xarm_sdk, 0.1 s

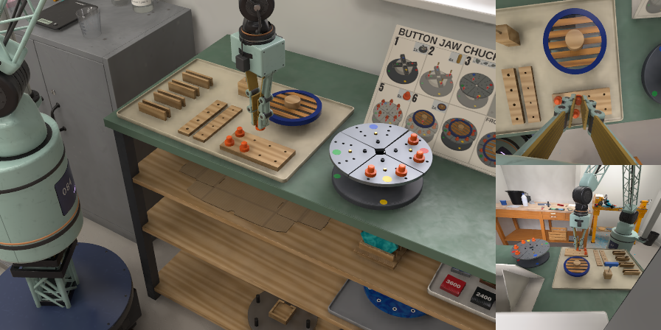R 694 65 96, 1 0 -100, 70 -71 0, 14. Base. Camera 778 -1314 1025, -7 78 -62, 100 6 -4
arm.set_servo_cartesian([693.9, 64.6, 96.1, 179.7, -0.2, 44.4])
arm.set_gripper_position(68)
base.move(0.0, 0.0, 0.0)

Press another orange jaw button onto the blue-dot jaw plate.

arm.set_servo_cartesian([744.5, 55.0, 113.3, 179.9, 0.0, 44.3])
arm.set_gripper_position(0)
base.move(0.2, -0.2, 0.0)
